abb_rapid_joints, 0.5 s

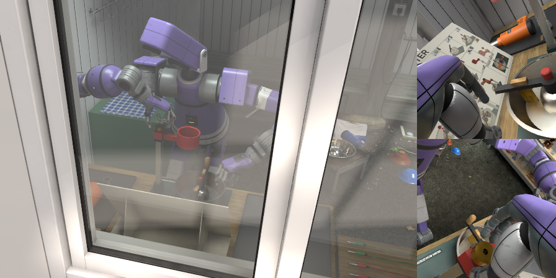R joints 129 41 -73 112 131 -83 -43, 357 -46 317, 1 -1 -100, -50 87 -2, 45, tips 15 17 124, 24 77 125, 6 77 125, -10 41 66. L joints 51 84 -27 122 112 -44 -38, 429 224 159, 13 -22 -97, -49 84 -25, 23, tips 15 -20 124, 15 -73 125, 7 -44 74, -10 -40 66. Torso joints 398. Base. Camera 1659 399 1087, -84 -17 -51, -22 97 5
T_ROB_R: MoveAbsJ [128.6,41.2,-72.6,111.6,131.4,-82.8,-42.9], vmax, fine, tool0;
T_ROB_R: g_MoveTo 45.0;
T_ROB_R: Set_thumb [15.2,16.8,124.3];
T_ROB_R: Set_index [23.6,76.5,125.3];
T_ROB_R: Set_middle [6.0,77.0,125.1];
T_ROB_R: Set_ring [-10.0,40.5,66.0];
T_ROB_L: MoveAbsJ [50.9,84.3,-26.7,122.2,112.1,-43.9,-37.9], vmax, fine, tool0;
T_ROB_L: g_MoveTo 23.5;
T_ROB_L: Set_thumb [15.2,-19.9,124.2];
T_ROB_L: Set_index [15.3,-73.1,125.4];
T_ROB_L: Set_middle [6.6,-43.7,74.4];
T_ROB_L: Set_ring [-10.0,-40.1,66.2];
Set_torso [398.3];
Set_base [0.0,0.0,0.0];

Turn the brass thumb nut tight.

T_ROB_R: MoveAbsJ [128.5,21.5,-74.2,95.0,139.7,-113.9,-89.2], vmax, fine, tool0;
T_ROB_R: Set_thumb [15.3,16.7,124.3];
T_ROB_R: Set_index [23.3,76.7,125.3];
T_ROB_R: Set_ring [-9.9,40.6,65.5];
T_ROB_L: MoveAbsJ [50.8,84.5,-26.5,122.2,112.4,-43.8,-38.0], vmax, fine, tool0;
T_ROB_L: g_MoveTo 23.7;
T_ROB_L: Set_thumb [15.1,-19.9,124.2];
T_ROB_L: Set_index [15.3,-73.8,125.4];
T_ROB_L: Set_middle [6.6,-43.8,74.5];
T_ROB_L: Set_ring [-10.0,-40.1,66.3];
Set_torso [397.3];
Set_base [0.0,0.1,0.0];
